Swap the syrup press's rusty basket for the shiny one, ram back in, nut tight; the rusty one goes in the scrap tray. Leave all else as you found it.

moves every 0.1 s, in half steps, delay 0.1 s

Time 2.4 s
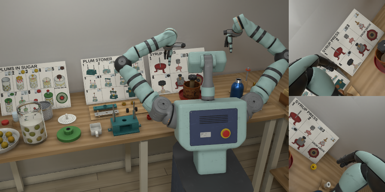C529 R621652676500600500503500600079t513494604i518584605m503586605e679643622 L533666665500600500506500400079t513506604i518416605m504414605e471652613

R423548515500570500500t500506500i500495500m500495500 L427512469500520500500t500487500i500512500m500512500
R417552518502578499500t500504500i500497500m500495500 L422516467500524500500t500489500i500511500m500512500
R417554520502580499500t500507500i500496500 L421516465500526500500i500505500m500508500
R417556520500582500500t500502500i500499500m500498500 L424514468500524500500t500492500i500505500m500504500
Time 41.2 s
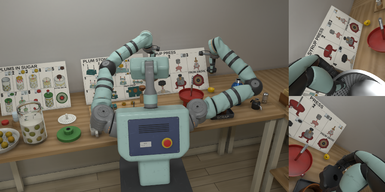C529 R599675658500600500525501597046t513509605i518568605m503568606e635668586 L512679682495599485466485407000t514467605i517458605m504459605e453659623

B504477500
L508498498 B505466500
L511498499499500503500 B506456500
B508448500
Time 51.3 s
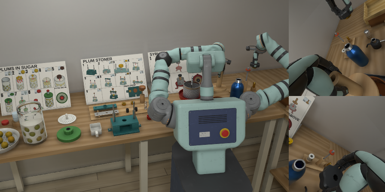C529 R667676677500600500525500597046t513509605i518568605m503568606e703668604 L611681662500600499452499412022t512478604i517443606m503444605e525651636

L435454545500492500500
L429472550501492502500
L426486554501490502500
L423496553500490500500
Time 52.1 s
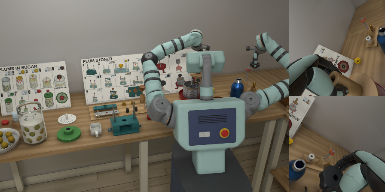C529 R667676677500600500525500597046t513509605i518568605m503568606e703668604 L581674685500600499464499407022t512478604i517443606m503444605e506655637

L477498513500498500500
Lt502480494
hold
hold
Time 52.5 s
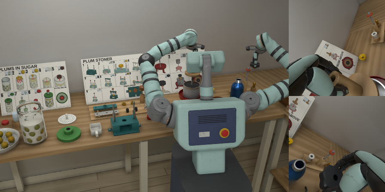C529 R667676677500600500525500597046t513509605i518568605m503568606e703668604 L577675688500600499465499406022t512478604i517443606m503444605e504655637

L500506496
L503516496
L501520497
L500522496
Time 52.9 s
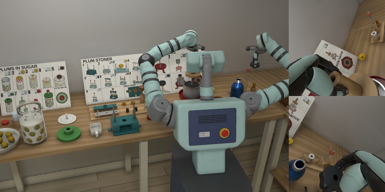C529 R667676677500600500525500597046t513509605i518568605m503568606e703668604 L578677688500600499465499406022t512479604i517443606m503444605e504657638

L497530495
L496542495
L496552495
L496560495
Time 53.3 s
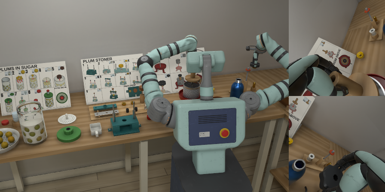C529 R667676677500600500525500597046t513509605i518568605m503568606e703668604 L577686687500600499465499406022t512479604i517443606m503444605e501661640

L496570497
L496578497
L498574496
L498566496
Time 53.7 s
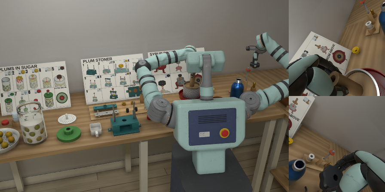C529 R667676677500600499525501597046t513509605i518568605m503568606e703668604 L577703687500600499465499406022t512479604i517443606m503444605e498670642

L498548496
L496530497t501484496i500511497m501505498
L496514497t500495499i500504499m500502499
L499504498t500501500i500499500m500499500
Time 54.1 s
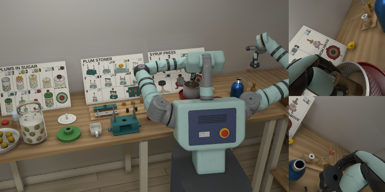C529 R667676677500600500525500597046t513509605i518568605m503568606e703668604 L577713687500600499465499406023t512479605i518443606m503444605e497674643

Lt500501500i500498500m500498500
Lt500501500i500498500m500498500
Lt500502500i500498500m500497500
Lt501505500i500495500m500495500
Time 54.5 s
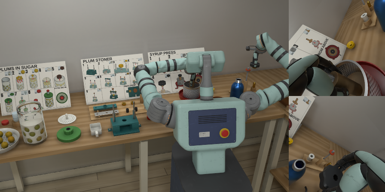C529 R667676677500600499525501597046t513509605i518568605m503568606e703668604 L577714687500600499465499406027t512481605i518441606m503442605e497675643

Lt501509499i500492499m500492500
Lt501506500i500494500
hold
Li500499500
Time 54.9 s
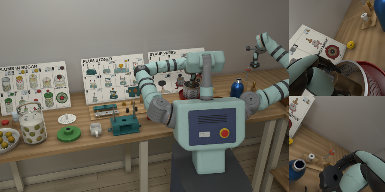C529 R667676677500600500525500597046t513509605i518568605m503568606e703668604 L577714687500600499465499406041t513488604i518434605m503434605e497675643

L496486497
L498466496
Rt500522496i500485498m500493498 L498442496
L498418496
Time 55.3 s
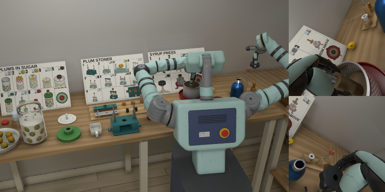C529 R667676677500600499525501597046t513509604i518568605m503568606e703668604 L577709687500600499465499406042t513489605i518433605m503434605e498671642

R488496497 L496402495
R465500501500498500500 L490398494
R438502505500496500500 L468408484502498499500
R411504510500496500500 L436432469
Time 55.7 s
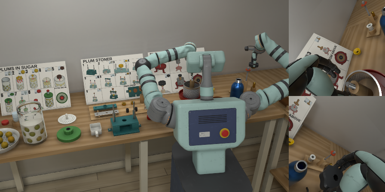C529 R662676677500600499524501597046t511509604i519568606m503568605e701666608 L576688686500600499466499406042t513489605i518433605m503434605e497660638

R393506509500496500500t503521497 L411456459500496500500
R389506509500494500500 L397472452
R390508511501494502500 L393480449501496502500e413510453
R392508510503494501500 L395486449499496503500e416512445
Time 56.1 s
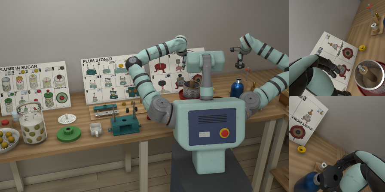C529 R639678680500600499521501598046t512509604i519568606m503568605e692660621 L556680677501600501468501405042t513489605i518433605m503434605e479659628

R392508510503494501500 L396486450498496501500
R392508510500494500500 L394486451498496501500
R390508511500494500500e424476559 L393484449498496501500
R390508511501494502500 L393484449498496501500
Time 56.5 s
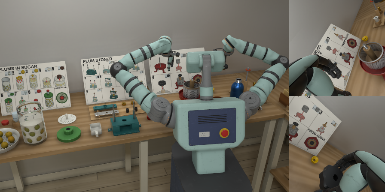C529 R615681683501600499516500599046t512509604i519568606m503568605e677654635 L533677667501600501471501404042t513489605i518433605m503434605e462661611

R392506510501494502500 L396486450498496501500
R393506512501494502500 L407486454499496503500
R397510512503494501500 L424488461499496503500
R401516512503494501500 L444492472
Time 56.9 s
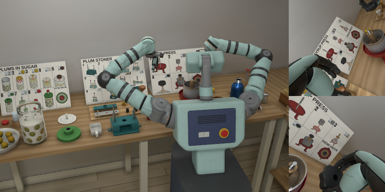C529 R591684686501600499512501599046t512509604i519568606m503568605e657651645 L512674656501600502473502404042t513489605i518433605m503434605e452665592

R422524509501494502500t503522496m500493499 L464494482
R458534505
R486530503 L501496497
R500514500
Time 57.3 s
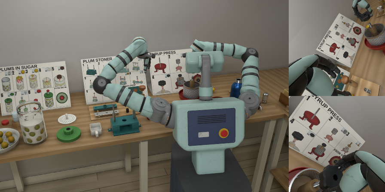C529 R576690687501600499509500600046t513509604i519568606m503568605e648654649 L505674653500600501474501403042t513489605i518433605m503434605e450666588

hold
hold
hold
hold
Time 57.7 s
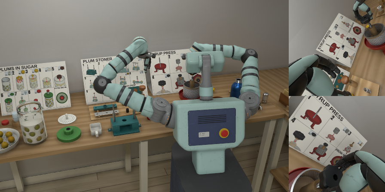C529 R576692687500600500509500600046t513509604i519568606m503568605e648654650 L505674653500600501474501403042t513489605i518433605m503434605e450666588

hold
R506496499 L506498499
R508496498
hold
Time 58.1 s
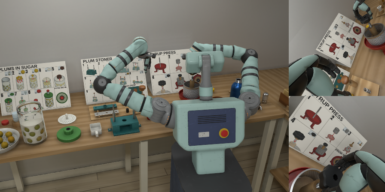C529 R577692688500600500509500600046t513509604i519568606m503568605e648654650 L505674654500600501474501403042t513489605i518433605m503434605e450666588

L504496498
hold
hold
R503506496
R505516496
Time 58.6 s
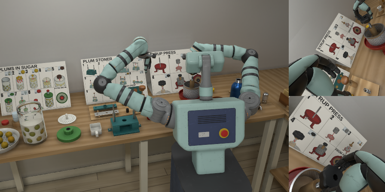C529 R577692688500600500509500600046t514509604i519568606m503568605e648654650 L505674654500600501474501403042t513489605i518433605m503434605e450666588

R505522496
R504524498
R502522499
R502520499501506502500
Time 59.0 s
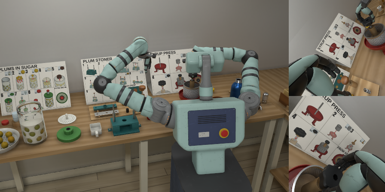C529 R577698687500600500509500600046t514509604i519568606m503568605e649657651 L506674654500600501474501403042t513489605i518433605m503434605e450666588

R501512497501542502500e464502508
R501502497500580500500t501522497i498485498
R502500499500598500500
R502500499500594500500
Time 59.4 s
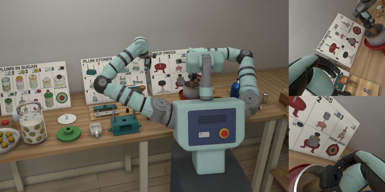C529 R577700687499600500556500583046t513509604i518567606m503567605e637654651 L505674654500600501474501403042t513489605i518433605m503434605e450666588

R501498497500558500500e444482489
R501498497502520499500
hold
hold
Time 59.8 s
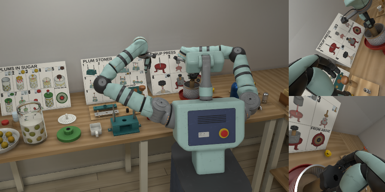C529 R577700687500600501575500566046t512509604i517568606m502568605e631651649 L506674654500600501474501403042t513489605i518433605m503434605e450666588

R507498501t502517498i500489498m501495499
R511498504t501506500i500496500m500498500
R513498505t500501500i500501500m500501500
R513498505500502500500t500501500i500503500m500503500
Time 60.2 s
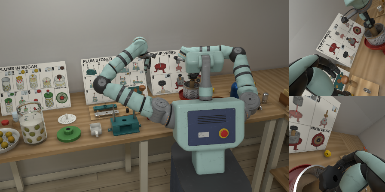C529 R578700688500600501575500566049t512505604i518566606m503567605e632651649 L505674653500600501474501403042t513489605i518433605m503434605e450666588

R512498506t500501500i500504500m500504500
R510498511500500500500t499502500i500504500m500504500
R503498530500496500500t500501500i500506500m500506500
R499498549500494500500t501505500
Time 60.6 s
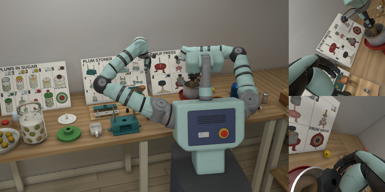C529 R578700691500600500575500566062t512497604i518571606m503572605e631651650 L505674653500600501474501403042t513489605i518433605m503434605e450666588

R517500554500494500500t501508501m501503500
R539500543500494500500t499510501
R554498516503492501500t496510500
R558496487503492501500t493510500
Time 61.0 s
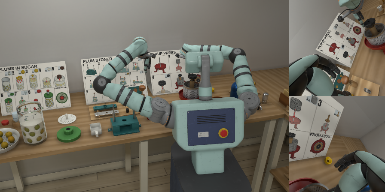C529 R584700700500600500572500569058t521504605i518575606m503574605e635653651 L505674654500600501474501403042t513489605i518433605m503434605e450666589

R543498461500492500500
R520496446500490500500t490500500
R491496444500492500500t492495500e508498498
R466498457499492498500t495492500e482502504
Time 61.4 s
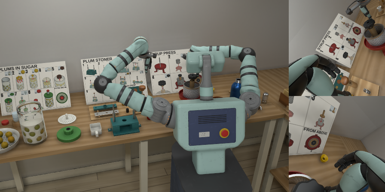C529 R589700691499600501568500573048t509514604i518575606m503574605e644651649 L506673653500600501474501403042t513489605i518433605m503434605e450665588

R448500481499492498500t500490500
R443500506500494500500t503490500
R453498532500494500500t507493500
R472498552500494500500t513500501
